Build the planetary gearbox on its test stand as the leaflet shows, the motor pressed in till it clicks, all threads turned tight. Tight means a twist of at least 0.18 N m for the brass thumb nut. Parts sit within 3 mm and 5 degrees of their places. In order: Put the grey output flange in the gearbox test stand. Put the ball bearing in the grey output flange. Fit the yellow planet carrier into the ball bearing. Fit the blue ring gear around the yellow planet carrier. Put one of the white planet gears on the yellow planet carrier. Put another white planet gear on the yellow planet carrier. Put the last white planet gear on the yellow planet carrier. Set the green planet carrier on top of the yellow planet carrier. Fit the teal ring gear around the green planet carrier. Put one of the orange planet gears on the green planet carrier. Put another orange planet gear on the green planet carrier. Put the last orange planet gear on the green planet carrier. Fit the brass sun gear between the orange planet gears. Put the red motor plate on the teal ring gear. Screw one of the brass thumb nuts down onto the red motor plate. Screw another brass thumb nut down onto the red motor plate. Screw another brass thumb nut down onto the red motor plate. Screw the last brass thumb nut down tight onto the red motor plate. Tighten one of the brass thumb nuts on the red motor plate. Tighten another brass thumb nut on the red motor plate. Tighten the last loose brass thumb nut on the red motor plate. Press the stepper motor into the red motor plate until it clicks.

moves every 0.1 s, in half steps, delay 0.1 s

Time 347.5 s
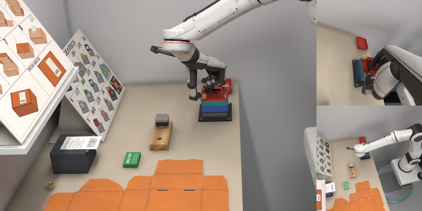C526 R524695661503600502556496583014t524541654i525591657m509562604r486556591l469557582e595587608

R501500502501402502500r500501502
R501500502500406503500t500503500i500497500l501499502
R503500500501408504500t500505500i500495500l501499501
R502500499501412504500i500495500r499501501
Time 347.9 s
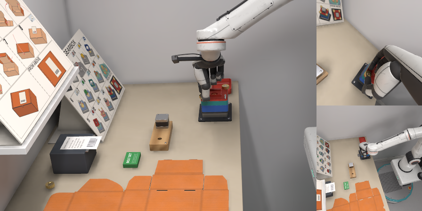C526 R524695661501600503486497599012t524543654i525590657m509562605r486557593l470556584e617580603

R500500500501428504500t500503500i501494500
R501498502501462504500t500499500i500498499
R503498500500502503500t500501499i500497498m500500497r500500497l500500498
R503500500500546500500m500500496r500500496l501500496
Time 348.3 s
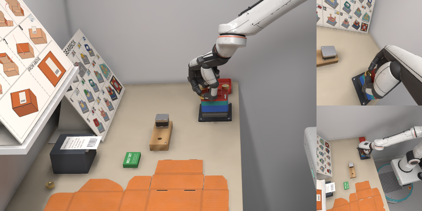C526 R524695662498600504447496585008t525545655i525586657m509562605r486557594l470555585e629579600

R502500499500576500500t500504499i501496498m500500495r500500496
R500502497501590502500m500500496r500501497l501501497
R500502497502594499500m500500497r500501497l500501498
R499502498500596497500t501505499i500497500m500500497r500501497l500501498
